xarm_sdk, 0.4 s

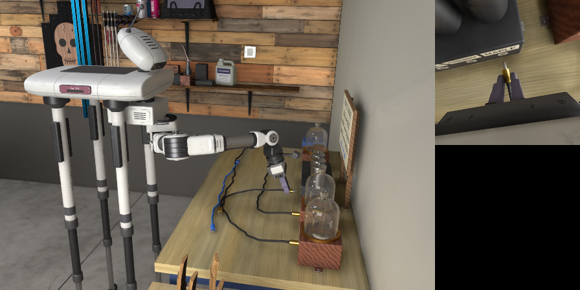R 789 -104 48, 37 1 -93, 1 -100 0, 14. Base. Camera 822 -1597 728, -20 93 -32, 98 21 1
arm.set_servo_cartesian([788.8, -103.7, 47.9, -179.8, -22.0, 0.4])
arm.set_gripper_position(108)
base.move(0.0, 0.0, 0.0)

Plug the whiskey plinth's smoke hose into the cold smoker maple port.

arm.set_servo_cartesian([796.4, -105.2, 46.9, -179.6, -22.1, 0.3])
arm.set_gripper_position(0)
